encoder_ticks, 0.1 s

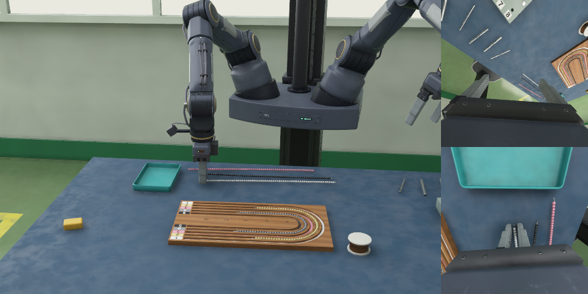R joints -1 62 0 72 -27 49 94, 585 -175 832, 0 0 -100, -96 -27 0, 13. L joints 20 37 -10 60 5 87 26, 511 408 1046, -7 -36 -93, 82 -56 16, 110. Torso joints 558. Camera 1914 296 1494, -89 -28 -37, -30 96 -1
2039,2754,2047,2868,1742,2608,3114,13,2277,2470,1933,2729,2108,3042,2344,110,558

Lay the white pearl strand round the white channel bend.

2038,2754,2046,2869,1742,2606,3114,0,2276,2470,1933,2728,2109,3043,2344,110,558
